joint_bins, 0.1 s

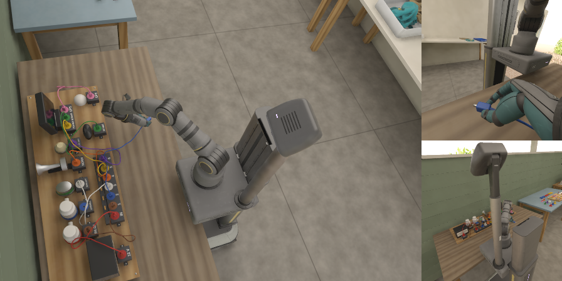R joints 56 59 15 71 -34 100 -144, 243 -352 81, -50 -37 -78, -57 82 -2, 2, tips 13 29 104, 14 51 105, 6 36 56. Torso joints 578. Base. Camera 480 496 1556, -30 -39 -87, -93 32 17

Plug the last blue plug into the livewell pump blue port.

131 121 133 125 142 134 129 0 128 128 128 128 128 128 128 128 128 128 128 128 128
